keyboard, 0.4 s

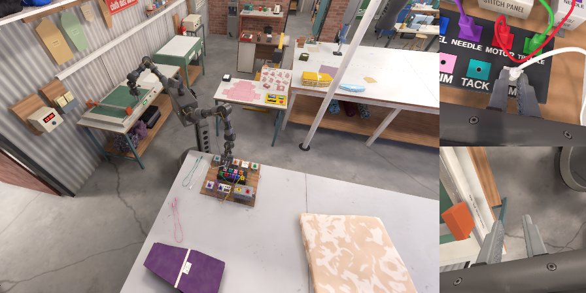R -967 1310 1885, 0 100 -1, 96 0 -28, 27. L 38 1420 995, -16 81 -57, -97 0 26, 12. Base. Camera 2391, -1 75 66, 100 1 0

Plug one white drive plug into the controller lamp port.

L> f6 x12
